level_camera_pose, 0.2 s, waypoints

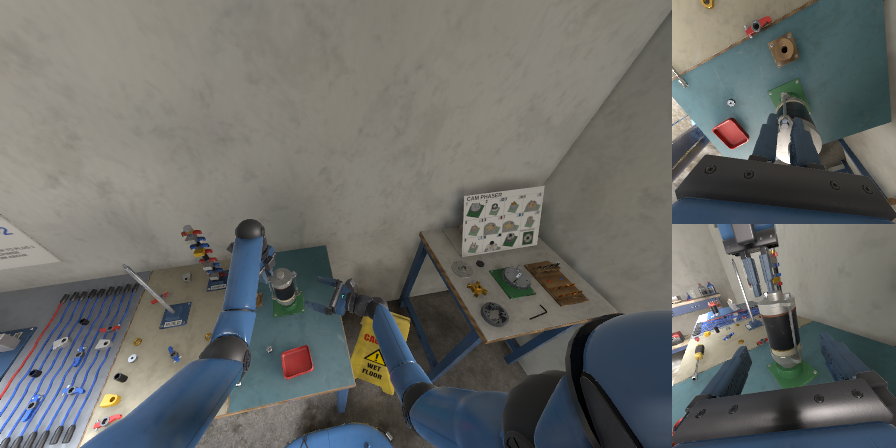R -75 776 442, -94 9 33, 33 0 94, 94. L -243 716 467, 0 100 0, 40 0 92, 21. Base. Camera 939, 0 70 71, 100 0 0
R481694360406509533533500594094 L439679367500600500540500592021 B500500500

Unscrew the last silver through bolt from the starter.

L439679367500600500565500576000
